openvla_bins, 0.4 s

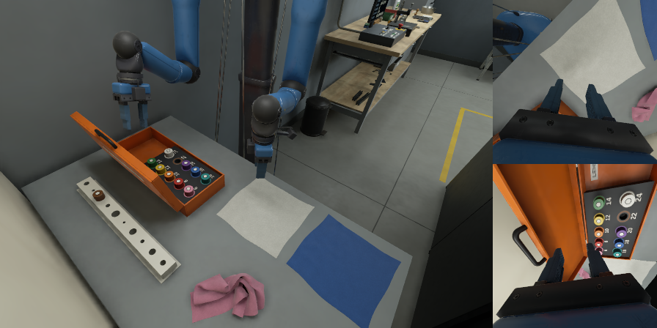R -349 -125 749, -6 94 34, 59 -24 77, 45. L 45 16 785, -4 72 69, 5 69 -72, 45. Base. Camera 701, 4 -73 -69

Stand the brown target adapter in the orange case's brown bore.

78 100 107 110 117 138 121 128 128 128 128 128 128 122 128 128 128
